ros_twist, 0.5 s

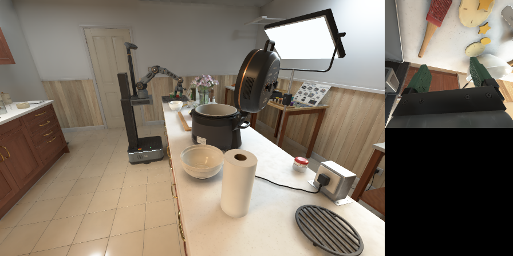R 499 -297 124, -26 -18 -95, 58 -81 0, 82. Base. Camera 204 -2320 545, 21 89 -40, 97 -24 -1

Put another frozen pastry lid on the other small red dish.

twist: {linear: {x: -0.003, y: -0.158, z: -0.074}, angular: {x: -0.25, y: 0.23, z: 0.62}}
gripper: {position: 0.082}
cmd_vel: {linear: {x: 0.000, y: 0.000}, angular: {z: 0.000}}
